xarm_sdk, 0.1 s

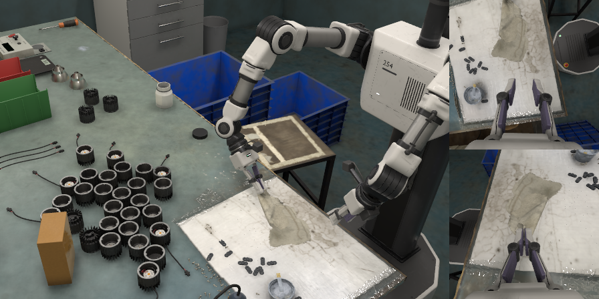R 583 -114 54, -7 72 -69, 100 9 0, 2. L 569 186 161, -2 -43 -90, -97 24 -9, 33. Camera 1404 721 1060, -50 -63 -59, -80 60 4
right.set_servo_cartesian([582.7, -114.0, 53.8, -179.6, -46.7, 94.8])
right.set_gripper_position(17)
left.set_servo_cartesian([569.4, 186.0, 161.1, -174.1, -25.1, -106.3])
left.set_gripper_position(291)

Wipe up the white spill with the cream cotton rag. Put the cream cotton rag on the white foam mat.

right.set_servo_cartesian([582.5, -132.3, 46.8, -179.9, -45.2, 95.0])
right.set_gripper_position(107)
left.set_servo_cartesian([576.1, 158.2, 152.3, -178.5, -27.5, -94.3])
left.set_gripper_position(264)
